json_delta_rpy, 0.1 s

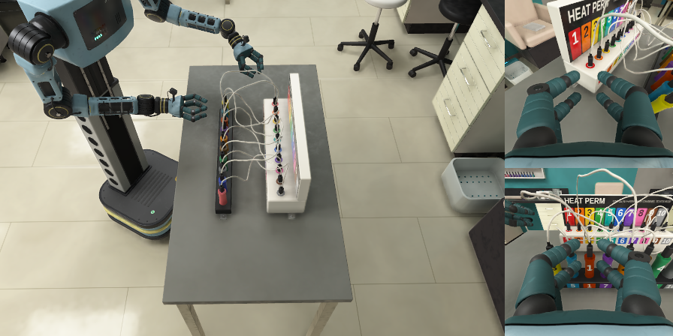R 401 96 168, 86 50 -11, 51 -86 1, 23, tips 19 -19 131, 19 19 131, -19 19 131, -19 -19 131. L 477 383 170, 83 -37 -41, -40 -92 1, 23, tips 18 19 131, 19 -20 131, -19 -20 131, -19 20 131. Base. Camera 1104 -764 1306, -28 50 -82, 87 49 0

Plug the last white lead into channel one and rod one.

{"right": {"position": {"x": -12.6, "y": -4.8, "z": 8.1}}, "left": {"position": {"x": -7.9, "y": 6.2, "z": 7.7}, "rotation": {"roll": 1.0, "pitch": 2.7, "yaw": 0.0}}}
